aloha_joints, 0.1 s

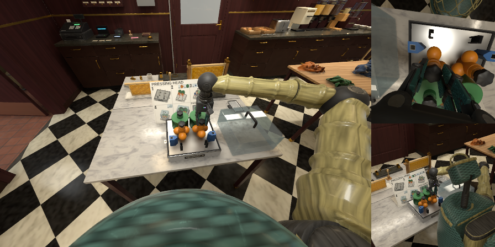R joints 95 50 88 122 94 90 -100, 610 -148 191, 0 1 -100, 13 99 1, 35. Torso joints 622. Base. Camera 129 -8 690, 68 -7 -73, -10 -100 0
[1.656, 0.871, 1.542, 2.136, 1.641, 1.568, -1.742, 0.31, 0.622, 0.000, 0.000, 0.000]

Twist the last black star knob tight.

[1.680, 0.867, 1.514, 2.133, 1.646, 1.558, -1.307, 0.00, 0.622, 0.000, 0.000, 0.000]
